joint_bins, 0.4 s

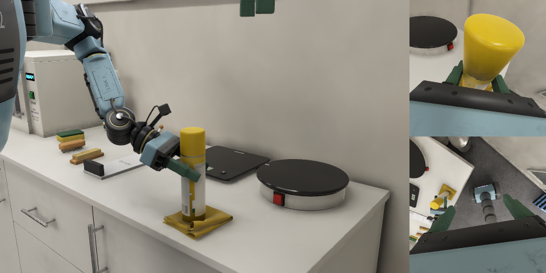R joints 119 4 -92 75 -62 97 -108, 420 37 459, 0 0 -100, 0 -100 0, 110. L joints 88 85 -148 127 -60 -38 128, 356 327 126, 85 -31 -43, -35 -94 -1, 56. Torso joints 443. Camera 325 -475 432, 5 96 -27, 100 -6 -1

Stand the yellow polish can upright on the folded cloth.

128 128 128 128 128 128 128 255 127 128 128 127 125 129 130 180 128
